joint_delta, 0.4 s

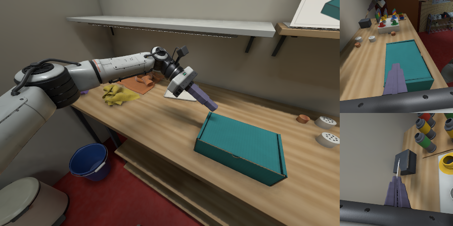R joints 125 99 -109 91 -142 66 -56, 432 -802 989, 47 -74 -49, -53 21 -82, 0. L joints 94 16 -94 61 -28 70 -79, 499 -95 945, -31 -81 -50, -93 36 0, 0. Torso joints 234. Base. Head 8 42. Camera 153 12 1210, 74 10 -67, 14 -99 0

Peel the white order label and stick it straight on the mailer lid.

R520513473730459671636499 L498500499501499498498500 T502 B500500500
